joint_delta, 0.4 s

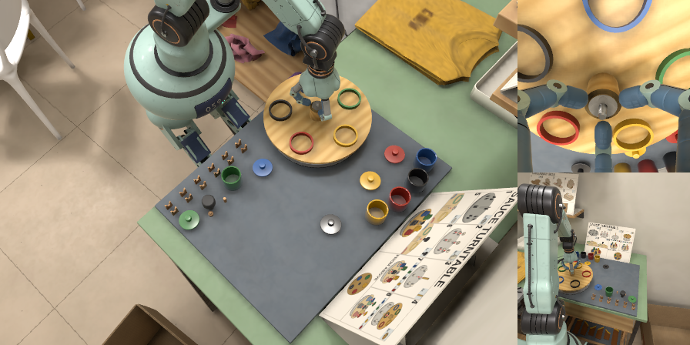R joints -15 5 121 -4 43 -13, 351 97 111, 0 0 -100, 86 52 0, 35, tips 0 -25 132, 22 12 132, -22 12 132. Torso joints 172. Base. Camera 797 -463 1171, -36 27 -89, 71 70 -7

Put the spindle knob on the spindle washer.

R499482489502528499501t500500500i500500500m500500500
